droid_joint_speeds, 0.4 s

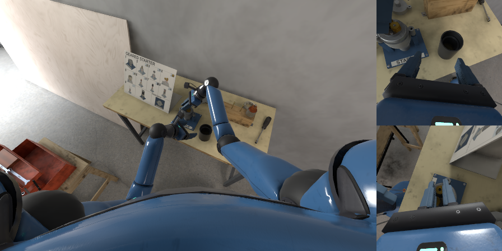R joints -6 32 74 39 -97 107, 623 -18 135, 3 64 -77, 100 -6 0, 19. L joints -21 -3 119 28 -76 145, 464 -40 132, 38 -63 -67, -86 -52 0, 80. Torso joints 700. Base. Camera 98 -5 790, 51 -4 -86, -7 -100 0

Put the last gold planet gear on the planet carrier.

[0.00, 0.00, -0.06, 0.00, 0.04, -0.04, 1.00, 0.00, 0.01, -0.01, 0.00, 0.00, 0.00, 0.15, 0.000, 0.000, 0.000, 0.000]
